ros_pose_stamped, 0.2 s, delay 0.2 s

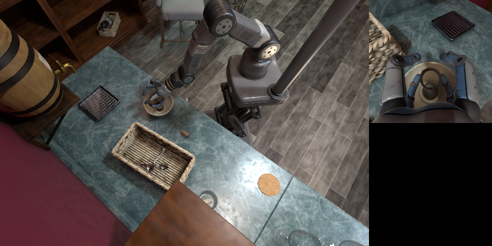R 535 90 110, 81 14 -57, -28 -76 -58, 56, tips 0 -33 123, 32 0 123, 0 37 123, -36 0 123. Camera 415 610 942, -4 -41 -91, -99 10 0
pose: {position: {x: 0.5351, y: 0.0904, z: 0.1104}, orientation: {x: -0.845, y: 0.270, z: -0.410, w: 0.213}}
gripper: {position: 0.0562}
thumb: {thumb_x: 0.0000, thumb_y: -0.0330, thumb_z: 0.1232}
index: {index_x: 0.0324, index_y: 0.0000, index_z: 0.1233}
middle: {middle_x: 0.0000, middle_y: 0.0367, middle_z: 0.1234}
ring: {ring_x: -0.0363, ring_y: 0.0000, ring_z: 0.1234}

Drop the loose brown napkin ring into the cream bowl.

pose: {position: {x: 0.5375, y: 0.0927, z: 0.0934}, orientation: {x: -0.844, y: 0.270, z: -0.410, w: 0.213}}
gripper: {position: 0.0411}
thumb: {thumb_x: 0.0000, thumb_y: -0.0332, thumb_z: 0.1233}
index: {index_x: 0.0328, index_y: 0.0000, index_z: 0.1235}
middle: {middle_x: 0.0000, middle_y: 0.0101, middle_z: 0.1149}
ring: {ring_x: -0.0108, ring_y: 0.0000, ring_z: 0.1149}
